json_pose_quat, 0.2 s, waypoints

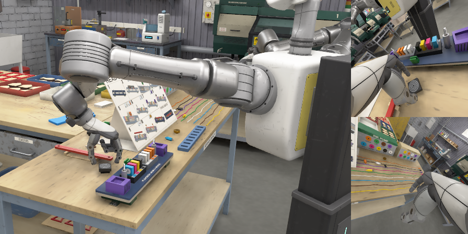R 544 -371 197, 0 0 -100, 98 -21 0, 43, tips 12 10 134, 17 92 135, 7 47 80, -11 44 71. L 432 427 41, -1 0 -100, 39 92 0, 36, tips 13 -14 134, 16 -87 135, 7 -47 80, -11 -43 72. Base. Camera -518 950 551, 72 -62 -31, -64 -77 5
{"right": {"position": [0.544, -0.371, 0.197], "rotation": [0.000, 0.777, 0.630, 0.001], "gripper": 0.043, "thumb": [0.012, 0.010, 0.134], "index": [0.017, 0.092, 0.135], "middle": [0.007, 0.047, 0.080], "ring": [-0.011, 0.044, 0.071]}, "left": {"position": [0.432, 0.427, 0.041], "rotation": [0.002, -0.202, -0.979, 0.002], "gripper": 0.036, "thumb": [0.013, -0.014, 0.134], "index": [0.016, -0.087, 0.135], "middle": [0.007, -0.047, 0.080], "ring": [-0.011, -0.043, 0.072]}, "base": [0.000, 0.000, 0.000]}

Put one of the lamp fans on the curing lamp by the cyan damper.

{"right": {"position": [0.543, -0.371, 0.198], "rotation": [0.001, 0.777, 0.629, 0.000], "gripper": 0.044, "thumb": [0.012, 0.009, 0.134], "index": [0.017, 0.093, 0.136], "middle": [0.007, 0.047, 0.079]}, "left": {"position": [0.433, 0.427, 0.036], "rotation": [0.000, -0.195, -0.981, 0.002], "gripper": 0.033, "thumb": [0.014, -0.018, 0.134], "index": [0.016, -0.084, 0.135], "ring": [-0.011, -0.043, 0.071]}, "base": [0.000, 0.000, -0.001]}
